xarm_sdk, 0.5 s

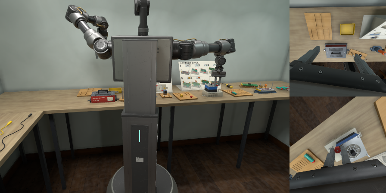R 497 -620 914, -1 -1 -100, 10 100 -1, 20. L 456 378 1138, 0 0 -100, 0 -100 0, 110. Base. Camera -1122 -106 1356, 94 8 -34, 8 -100 0
right.set_servo_cartesian([497.0, -619.7, 913.5, -179.7, -0.4, 174.5])
right.set_gripper_position(153)
left.set_servo_cartesian([455.7, 377.8, 1138.4, -180.0, 0.0, -0.1])
left.set_gripper_position(850)
base.move(0.0, 0.0, 0.0)

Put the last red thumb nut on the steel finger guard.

right.set_servo_cartesian([495.4, -614.9, 933.5, -179.6, -0.5, 174.8])
right.set_gripper_position(247)
left.set_servo_cartesian([455.5, 378.1, 1138.4, -180.0, 0.0, -0.1])
